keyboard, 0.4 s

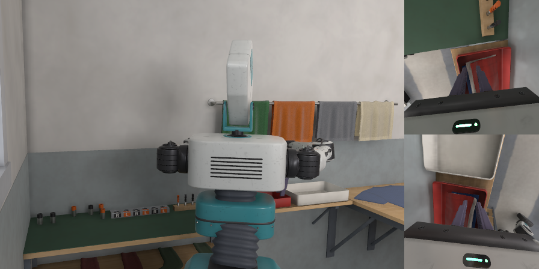R 420 536 1900, -8 97 22, 34 24 -91, 27. L 213 537 1821, -8 97 22, -34 -24 91, 28. Base. Camera 609, 0 13 99, 100 -2 0

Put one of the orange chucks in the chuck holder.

R> d1 r23 s12 k1 z3 L> r23 s12 k1 z3
